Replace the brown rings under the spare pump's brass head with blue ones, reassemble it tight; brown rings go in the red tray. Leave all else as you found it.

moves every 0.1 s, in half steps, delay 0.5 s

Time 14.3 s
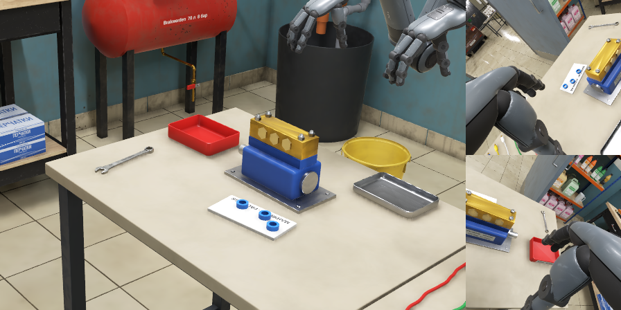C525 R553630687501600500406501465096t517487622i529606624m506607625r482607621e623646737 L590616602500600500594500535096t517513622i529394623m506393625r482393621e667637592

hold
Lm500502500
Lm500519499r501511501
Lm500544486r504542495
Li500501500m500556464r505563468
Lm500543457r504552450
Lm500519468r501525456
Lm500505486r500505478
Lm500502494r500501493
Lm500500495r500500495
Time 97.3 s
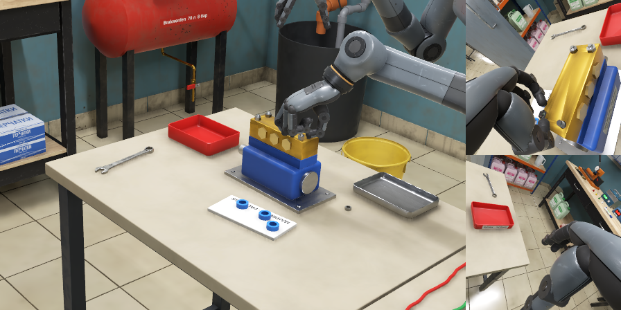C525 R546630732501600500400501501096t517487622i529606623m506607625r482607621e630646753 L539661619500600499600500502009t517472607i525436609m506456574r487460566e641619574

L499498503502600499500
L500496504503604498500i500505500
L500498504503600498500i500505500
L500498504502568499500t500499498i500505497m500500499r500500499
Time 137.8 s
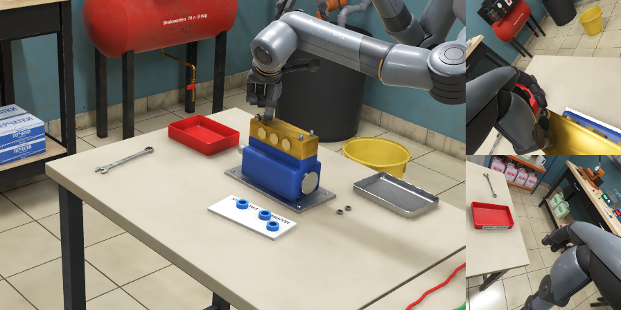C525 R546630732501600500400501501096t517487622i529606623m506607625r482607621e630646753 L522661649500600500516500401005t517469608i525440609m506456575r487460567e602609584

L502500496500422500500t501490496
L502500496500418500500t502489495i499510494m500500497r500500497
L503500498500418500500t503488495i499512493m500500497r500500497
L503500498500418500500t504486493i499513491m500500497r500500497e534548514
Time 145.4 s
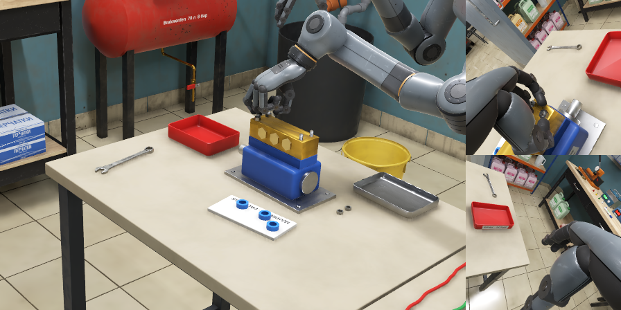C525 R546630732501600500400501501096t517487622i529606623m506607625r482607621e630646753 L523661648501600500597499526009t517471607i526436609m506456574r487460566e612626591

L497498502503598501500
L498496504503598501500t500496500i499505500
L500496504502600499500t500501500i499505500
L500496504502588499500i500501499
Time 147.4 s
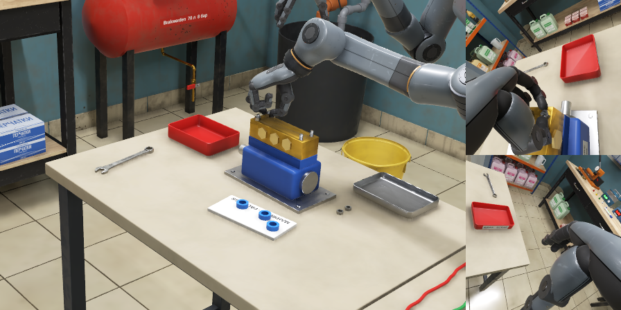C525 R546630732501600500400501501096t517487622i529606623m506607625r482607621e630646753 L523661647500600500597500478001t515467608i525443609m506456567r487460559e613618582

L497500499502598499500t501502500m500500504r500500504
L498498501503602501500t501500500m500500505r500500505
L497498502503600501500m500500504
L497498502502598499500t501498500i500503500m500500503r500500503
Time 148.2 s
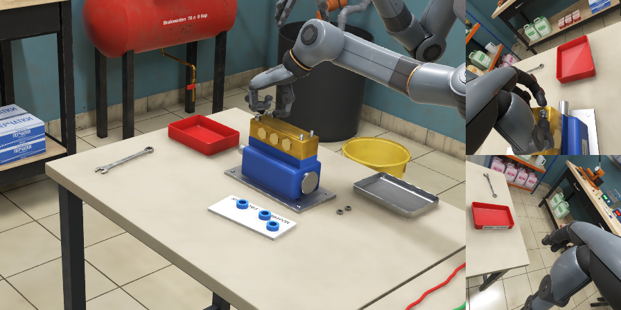C525 R547630732500600500400501501096t517487622i529606623m506607625r482607621e630646753 L523661648501600499593499463009t516472608i525437609m506456572r487460564e613614579

L501496506502566499500t501497498i500505497m500500499r500500499
L502498503502524499500t501489495i499510493m500500497r500500497
L501498497500468500500t503481490i499514489
L501500495499422498500i499513491m500500497r500500497
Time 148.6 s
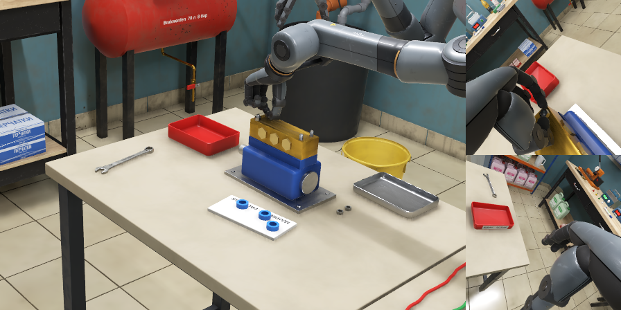C525 R546630732500600500400500501096t517487622i529606623m506607625r482607621e630646753 L522661648500600499545499411003t517468608i525441609m506456575r487460567e605603578

L502500496499402498500t504481490i499516490m500500497r500500497e557506459
L502500496500402500500m500500497r500500497e557530475
L503500498501404502500m500500497r500500497
L504500500501404502500m500500497r500500497
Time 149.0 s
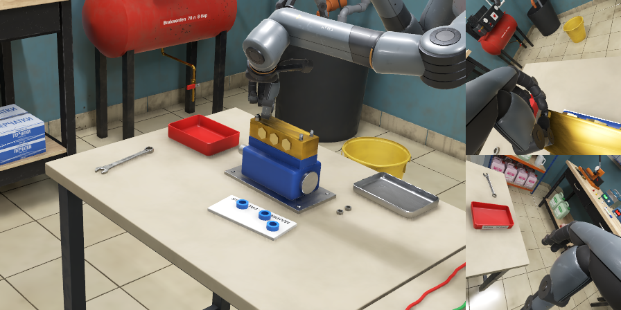C525 R546630732501600500400501501096t517487622i529606623m506607625r482607621e630646753 L522661649500600500500500400001t517468607i525444608m506456574r487460565e597602584

L504500500500402500500
L504500500500400500500t504483491i499515490m500500498r500499498
L505500501500398500500t502492496i500507496m500500499r500499500
L504500502500398500500t500501500i500500499m500500501r500500501
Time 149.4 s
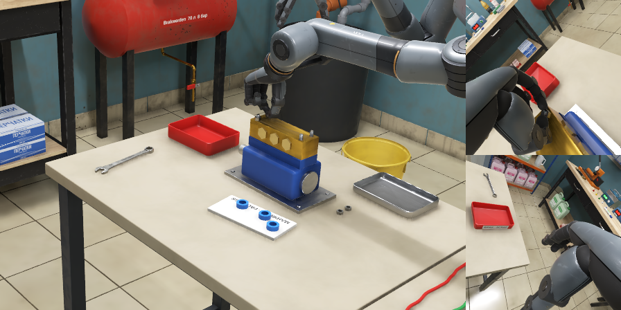C525 R546630732501600500400501501096t517487622i529606623m506607625r482607621e630646753 L522661648501600499560499420000t516467607i525443608m506456570r487460562e607605577

L504500502498426501500i500499500
L502500503498466501500t500502500i500498500
Lt500503500i500497500
Lt500505500i500496500
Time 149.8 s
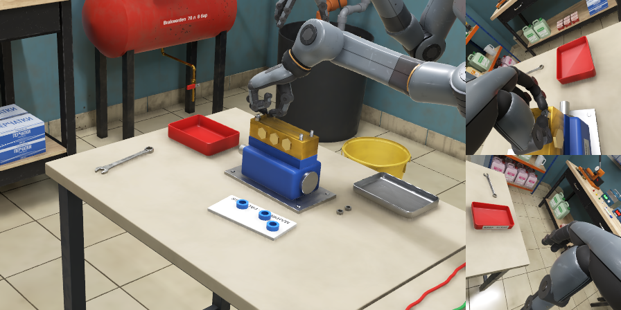C525 R546630732501600500400501501096t517487622i529606623m506607625r482607621e629646753 L523661647501600500598499479000t516466608i525443609m506456567r487459559e613616581

Lt501505500i501495500m500500504r500500504
Lt501502500m500500505r500501505
Lm500500505r500500505
L498500501500530500500t501499500m500500504r500500504
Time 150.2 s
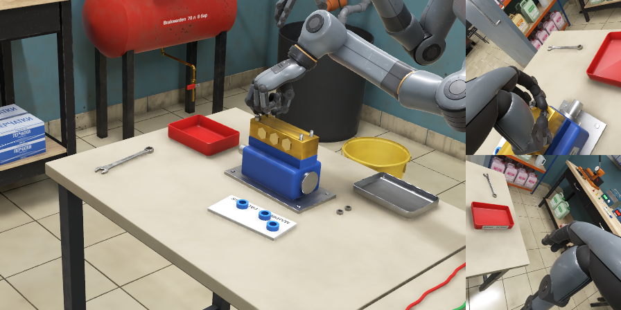C525 R546630732501600500400501501096t517487622i529606623m506607625r482607621e629646753 L523661648500600500595500530001t516467607i525443609m506456567r487459559e611625591

L498500501500570500500
L499500498500594500500
L499498498503602501500
L497496502503600501500
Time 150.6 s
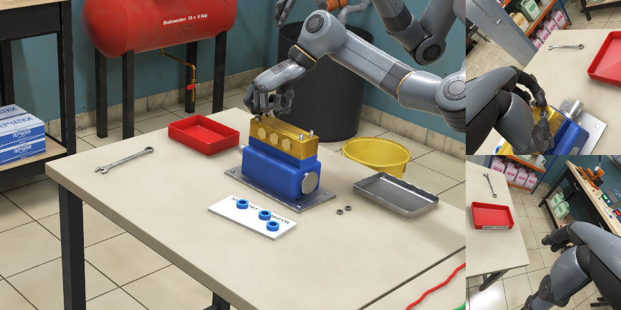C525 R546630732501600500400501501096t517487622i529606623m506607625r482607621e630646753 L523661648500600500595500531009t516472607i525437609m506456571r487460563e611625591

L495498503503598501500
L497498502502598499500t500495500i500505500
L498498501502596499500
L499496503503598501500t500496500
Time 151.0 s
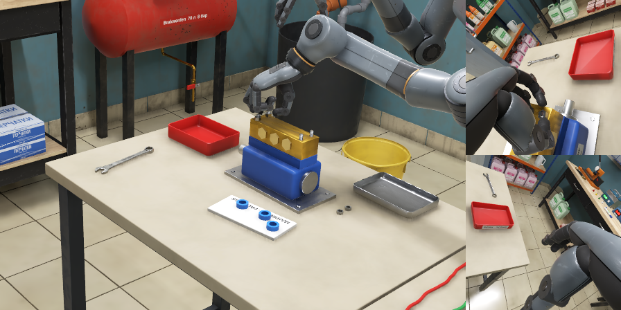C525 R546630732501600500400501501096t517487622i529606623m506607625r482607621e630646753 L523661648501600499599499488009t517471607i525437609m506456575r487460566e613619583

L499496505503600501500t500503500i500505500
L499496505503580501500t500500499i500503499
L499498503502542499500t501492496i499509495m500500498r500500498
L500498500501490497500t502484493i499513491m500500497r500500497
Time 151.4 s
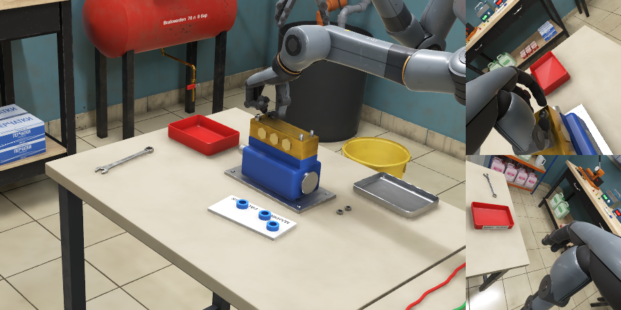C525 R546630732500600500400500501096t517487622i529606623m506607625r482607621e630646753 L522661648501600499566499425007t517471607i525437609m506456575r487460566e609606577

L501500497499438498500t503483492i499515490
L501500495498408501500t503483492m500500497r500500497
L502500496500400500500t504481491i499517489m500500497r500500497e559518467
L503500498500402500500m500500497e556542485
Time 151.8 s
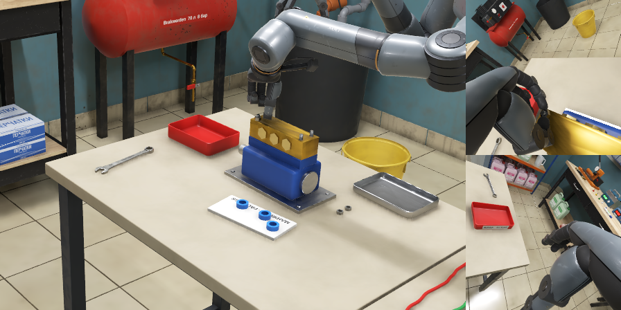C525 R546630732500600500400500501096t517487622i529606623m506607625r482607621e630646753 L522661649499600500504500400003t517469607i525443609m506456575r487460566e598603584

L502500499501402502500m500500497r500500497
L502500499501398502500m500500497
L504500500501398502500
L504500500500398500500t503490495i499510494m500500499
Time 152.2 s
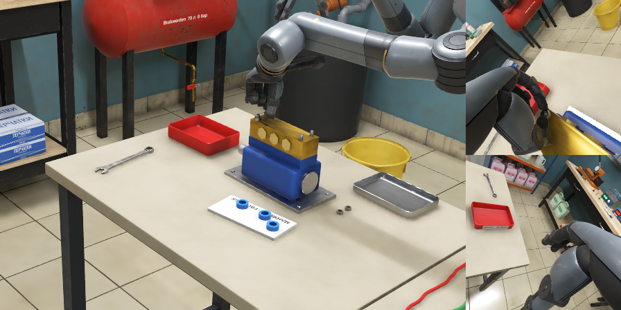C525 R547630732501600500400501501096t517487622i529606623m506607625r482607621e630646753 L522661648500600499537499407002t516467607i525443609m506456571r487460563e603603579

L503500501500398500500t501499499i500501499m500500501r500500501
L503500501498416501500t500501500i500499500m500500502
L503500501498456501500t500502500i500498500
L501500502500506500500t500503500i500497500
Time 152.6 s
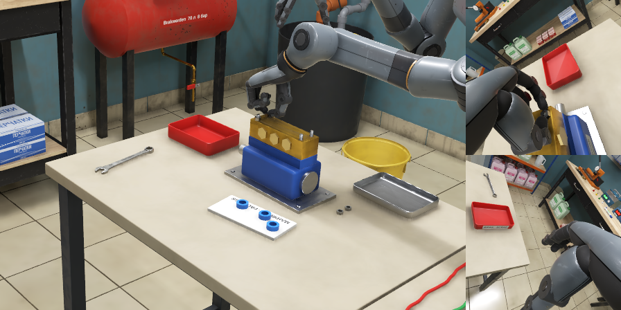C525 R546630732501600500400501501096t517487622i529606623m506607625r482607621e630646753 L522661648501600499586499448001t515467608i525443609m506456568r487460560e613613579

L498502501500556500500t500504500i500497500
L497500499500588500500t501504500i500495500m500500502r500500502
L497498499500600500500t502502500m500500504r500500504
L498498501502602499500m500500505r500500505
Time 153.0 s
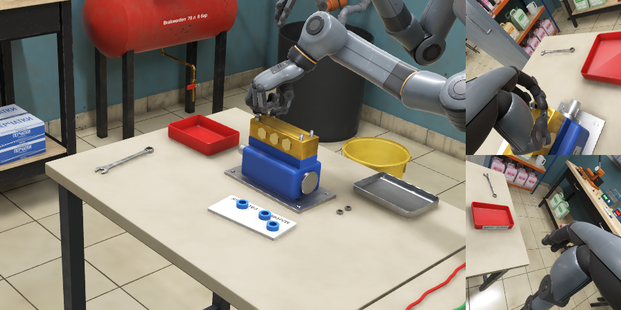C525 R546630732501600500400501501096t517487622i529606623m506607625r482607621e629646753 L523661647500600500597500525001t514467607i525443609m506456568r487460560e612625590

L498500504503602501500t502500500m500500504r500500504
L498500504503602501500t501495500i499505500m500500503r500500503
L498498501502598499500
L497496502502598499500i499505500
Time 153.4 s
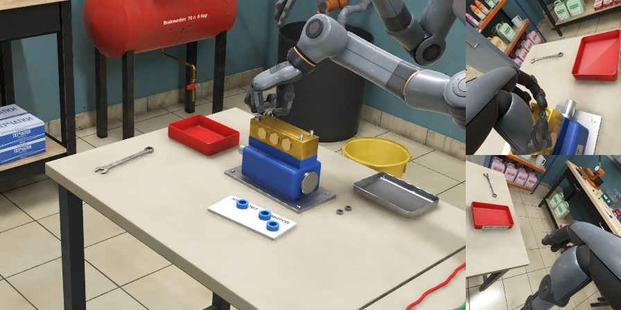C525 R546630732501600500400501501096t517487622i529606623m506607625r482607621e630646753 L523661648501600500600499494007t515471607i525439609m506456569r487460561e614621584

L499498505503600501500t500502500i499505499
L500498504503588501500t501501499i500502498
L500496504502550499500t501493497i499508495m500500498r500500498
L501498502501500497500t502485493i499513491m500500497r500500497
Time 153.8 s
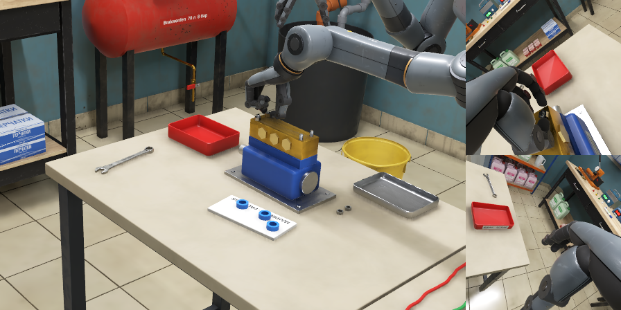C525 R546630732500600500400500501096t517487622i529606623m506607625r482607621e630646753 L523661648500600499568499427008t517471607i525437609m506456574r487460566e610607577

L502500496499446498500
L501502495498412501500t503483492i499514492m500500497r500500497
L502502496500402500500i499515491m500500497r500500497e560516464
L503502498502402499500t504482491i499516490m500500497e558542484
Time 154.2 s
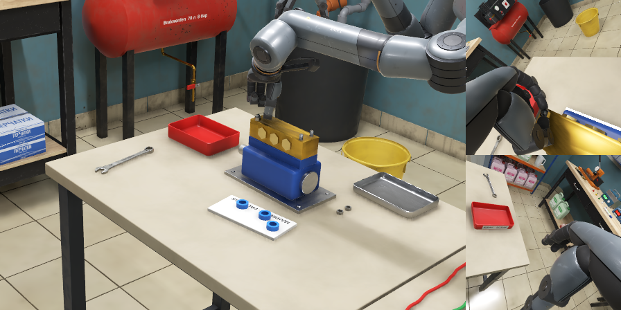C525 R546630732501600500400501501096t517487622i529606623m506607625r482607621e630646753 L522661649499600500506500400003t517469607i525443609m506456575r487460567e598603583

L503502498500402500500i499517489m500500497r500500497
L504502500500400500500
L505502501501398502500t504482490m500500497r500500497
L505502501501398502500t503488494i499511493m500500499r500500499
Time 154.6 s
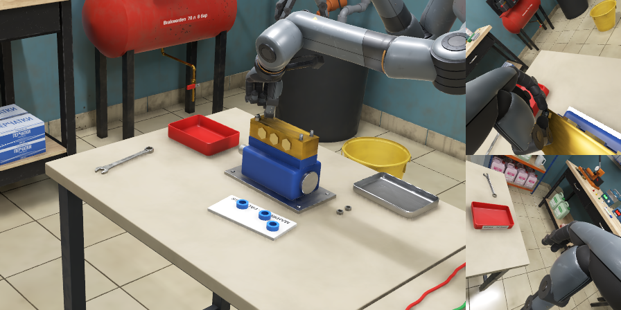C525 R546630732501600500400501501096t517487622i529606623m506607625r482607621e630646753 L522660649500600499525499403001t516467607i525444608m506456572r487460564e603603579

L505502501500398500500t501497499i500503499m500500501r500500501
L507502503500408500500t500501500i500499500
L505502504498446501500t500502500i500498500
L502502503498482501500t500503500i500498500
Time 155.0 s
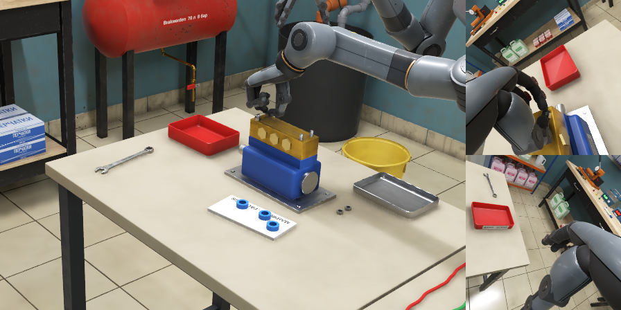C525 R546630732501600500400501501096t517487622i529606623m506607625r482607621e630646753 L522660648501600499588499453000t516467608i525444608m506456568r487460560e613613579

Lt500504500i500497500
Lt501504500i501494500m500500502r500500502
Lt501502500m500500504r500500504
Lm500500505r500500505
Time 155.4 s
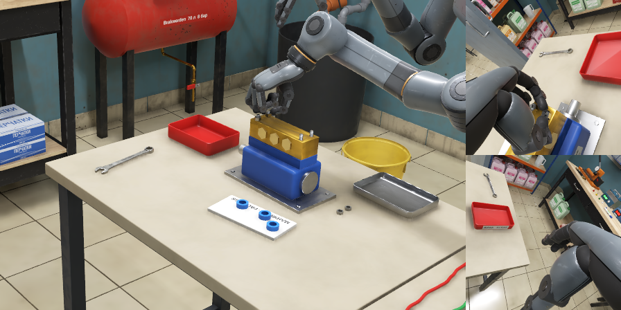C525 R546630732501600500400501501096t517487622i529606623m506607625r482607621e630646753 L523660647500600501597499523001t516467607i525444609m506456568r487460560e612625590

Lm500500504r500500504
hold
L500500500500530500500
L497500499500570500500m500500501r500500501
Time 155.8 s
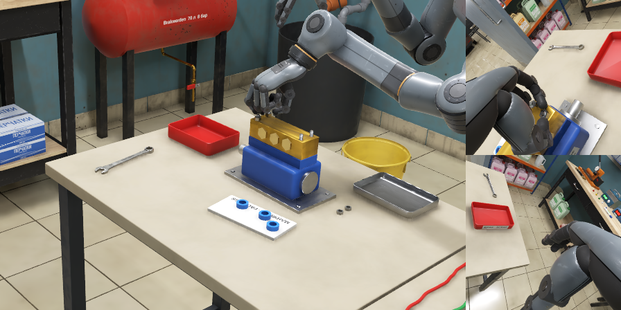C525 R546630732501600500400501501096t517487622i529606623m506607625r482607621e630646753 L523661648500600500595500531006t516471607i525440609m506456569r487460561e612627592

L497500499500594500500
L498500501502602499500
L498500501502604499500
L497498502503602501500t501499500i500501500
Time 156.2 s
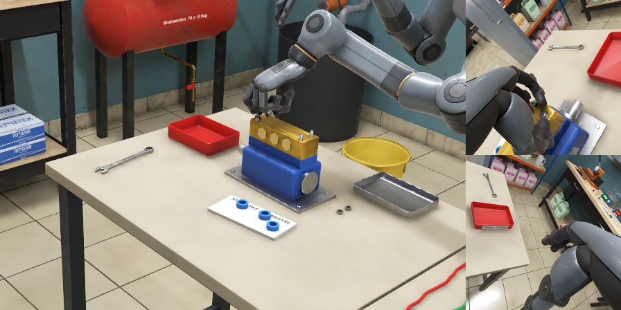C525 R546630732501600500400501501096t517487622i529606623m506607625r482607621e630646753 L523661648500600500595500531009t517471607i525436609m506456574r487460566e612627592

L497498502503600501500t501495500i500505500
L498498501502598499500
L499498503502598499500i500505500
L500498504503600501500t500503500i500505500
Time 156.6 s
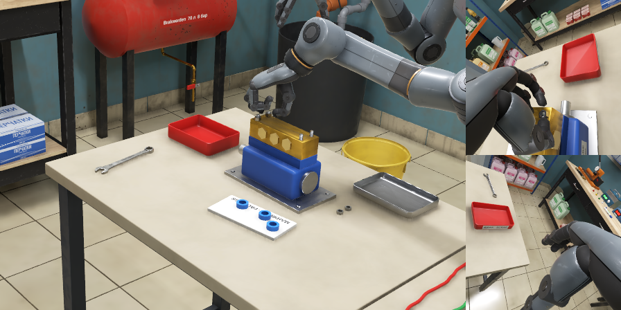C525 R547630732500600500400500501096t517487622i529606623m506607625r482607621e630646753 L523661648501600499595499470009t517471607i525436609m506456575r487460567e614617581

L501496506503578501500t500500499i500503499
L500498504502538499500t501492496i499509495m500500497r500500498
L500500500501484497500t502484492i499513490r500500497
L500500496499432498500t502485493i499512492m500500497
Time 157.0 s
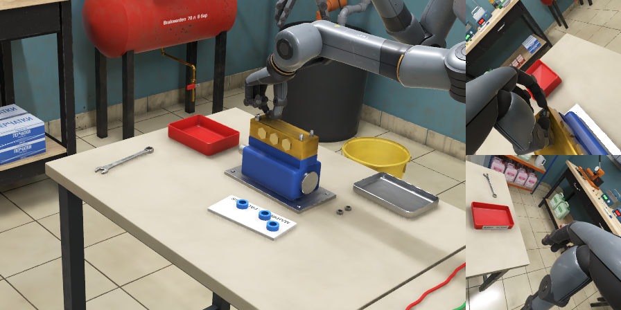C525 R546630732500600500400500501096t517487622i529606623m506607625r482607621e630646753 L522661648500600499550499413004t518468607i525440609m506456575r487460567e606605578

L501502495497406499500t502483492i499514491m500500497r500500497
L502500496500402500500t503483492i499515491m500500497r500500497
L502502496501402502500t504482492i499516490m500500497
L502502499501404502500t505482491m500500497r500500497e541544499
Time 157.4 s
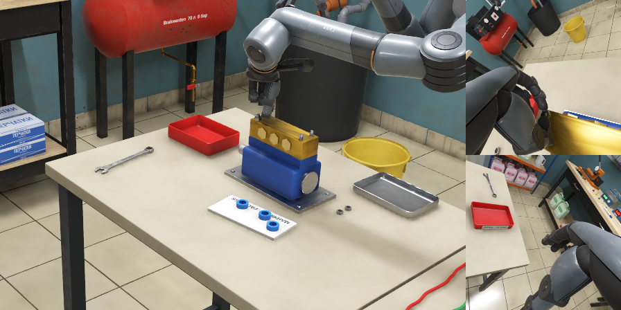C525 R546630732501600500400501501096t517487622i529606623m506607625r482607621e630646753 L522661649500600500499500400002t518469607i525443608m506456574r487460566e597604585

L503502498500402500500i499517488m500500497
L504502500500400500500
L504502500500398500500t503490495i499510494
L504502500500398500500t500499500i500501500m500500501r500500501
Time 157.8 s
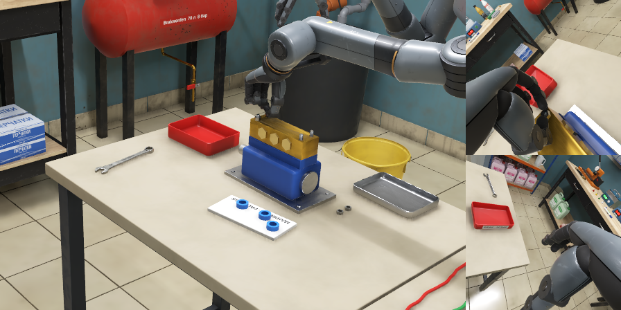C525 R547630732501600500400501501096t517487622i529606623m506607625r482607621e630646753 L522660648501600499555499417002t516468607i525443609m506456570r487460562e607604577

L504500502498418501500t500501500i500499500m500500502
L504500502498456501500t500502500i500498500
L501502502500504500500t500503500i500497500
L499504498499556498500t501505500i501495500m500500501r500500501
